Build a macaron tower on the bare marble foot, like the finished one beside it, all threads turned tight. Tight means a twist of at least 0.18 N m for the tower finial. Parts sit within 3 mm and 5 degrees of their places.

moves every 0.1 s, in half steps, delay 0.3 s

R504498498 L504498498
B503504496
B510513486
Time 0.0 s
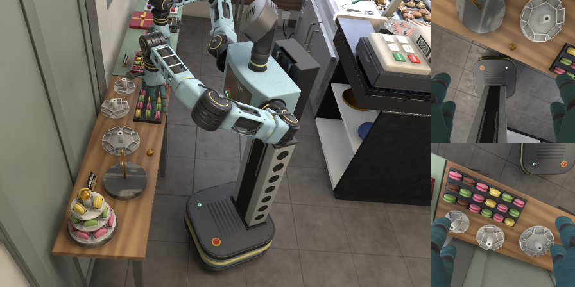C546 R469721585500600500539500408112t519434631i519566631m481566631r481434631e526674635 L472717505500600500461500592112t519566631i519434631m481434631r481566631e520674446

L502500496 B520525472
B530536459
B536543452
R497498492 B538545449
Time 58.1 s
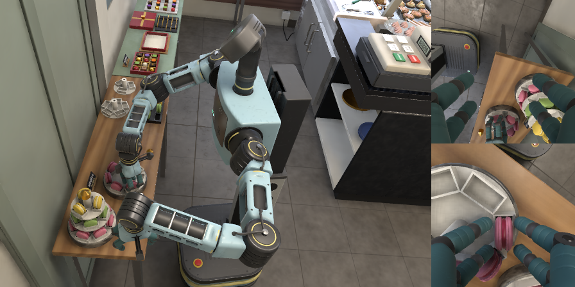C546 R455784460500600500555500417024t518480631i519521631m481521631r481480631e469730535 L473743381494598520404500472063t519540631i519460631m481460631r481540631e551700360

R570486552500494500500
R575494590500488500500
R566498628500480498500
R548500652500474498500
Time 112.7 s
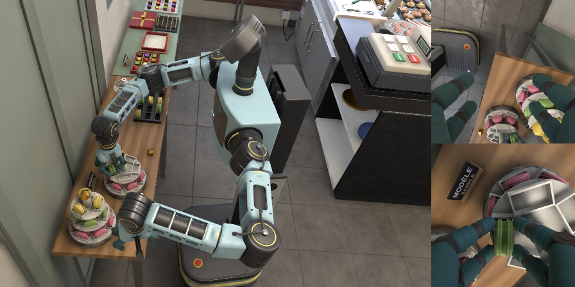C546 R437774466500600500582499557018t519484631i519518631m481517631r481484631e465721537 L473743381494598520404500472063t519540631i519460631m481460631r481540631e552700360

R498460500
R485448491t500498500i500500499m500501500
R471448482i500499500
R459458485
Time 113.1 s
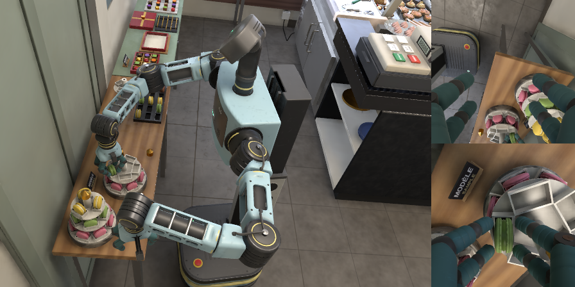C546 R437772466500600500582499557024t519481631i519522632m481520631r481481631e465719537 L473743381494598520404500472063t519540631i519460631m481460631r481540631e552700360

R452470498i500499500
R451482536498502502500
R454488577498506502500
R469496618498512502500
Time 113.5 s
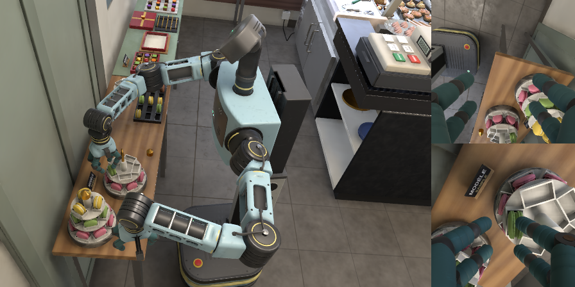C546 R431765464501600501582499557025t519480631i519521631m481520631r481480631e465715532 L473743381494598520404500472063t519540631i519460631m481460631r481540631e552700360

R491504644500518500500
R516512656500522500500
R538518657500524500500
R556524657500526500500
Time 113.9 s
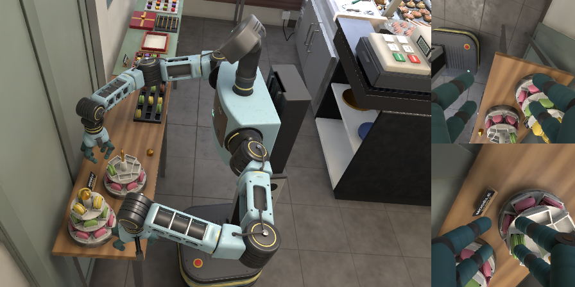C546 R424764479500600499585500553025t519480631i519521631m481520631r481480631e464715545 L473743381494598520404500472063t519540631i519460631m481460631r481540631e552700360

R564526655500528498500
R570526654502528498500
R572526652502528498500
R574528650502528498500
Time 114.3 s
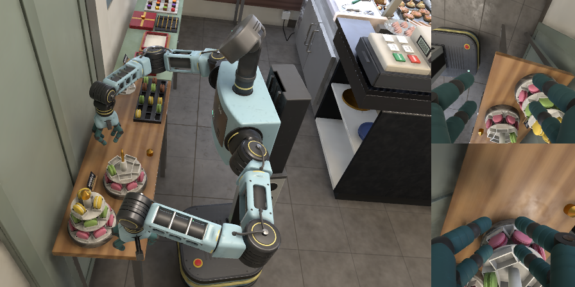C546 R431767504499600499591502540025t519480631i519521631m481520631r481480631e469718571 L473743381494598520404500472063t519540631i519460631m481460631r481540631e552700360

R576528650500528498500
R576528650500528496500
R576526650500528496500
R577526648502528498500
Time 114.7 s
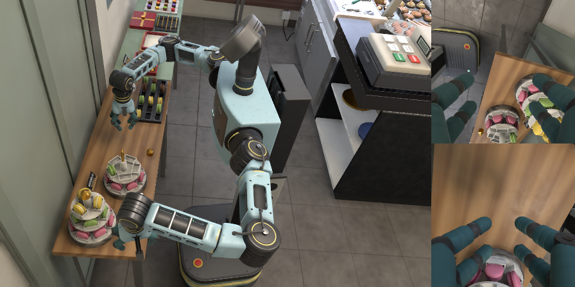C546 R442771528499600499597502526025t519480631i519521631m481520631r481480631e484717593 L473743381494598520404500472063t519540631i519460631m481460631r481540631e552700360

R577526648502528498500
R575528648502526498500
R573528646500522498500
R566530634
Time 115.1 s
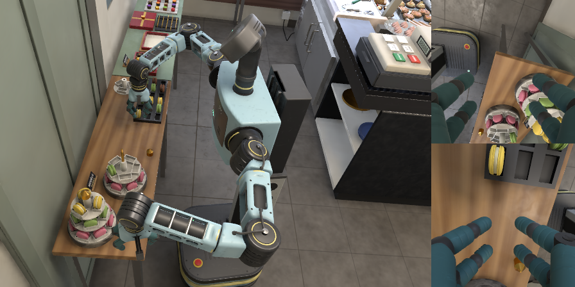C546 R454776552499600499599501510025t519480631i519521631m481520631r481480631e505709609 L473743381494598520404500472063t519540631i519460631m481460631r481540631e551700360

R557530613500508500500
R542534582502504500500
R526536550
R512528525
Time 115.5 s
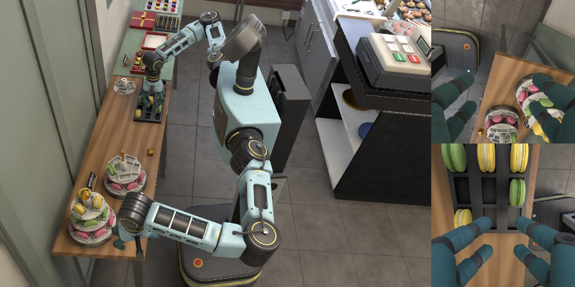C546 R465781574500600499600500501025t519480631i519521631m481520631r481480631e525697614 L473743381494598520404500472063t519540631i519460631m481460631r481540631e551700360

hold
hold
hold
hold
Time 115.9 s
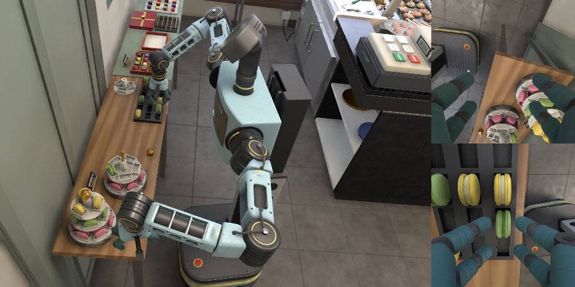C546 R468786580500600499600500500025t519480631i519521631m481520631r481480631e528695614 L473743381494598520404500472063t519540631i519460631m481460631r481540631e551700360

hold
hold
R500500498
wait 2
R502500498
hold
